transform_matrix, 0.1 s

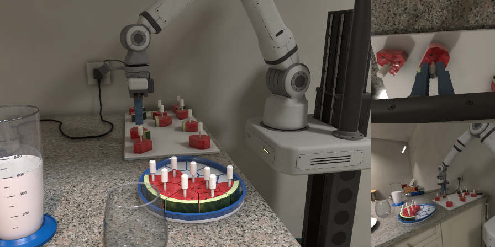R 561 113 76, 0 1 -100, 3 -100 -1, 11. Camera 581 1024 323, -16 -95 -28, -99 17 -1
matrix: 1.000 0.031 0.004 0.561 0.031 -1.000 0.006 0.113 0.004 -0.006 -1.000 0.076; gripper: 0.011

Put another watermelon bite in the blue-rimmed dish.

matrix: 0.998 0.061 0.003 0.555 0.061 -0.998 0.006 0.123 0.003 -0.006 -1.000 0.113; gripper: 0.008
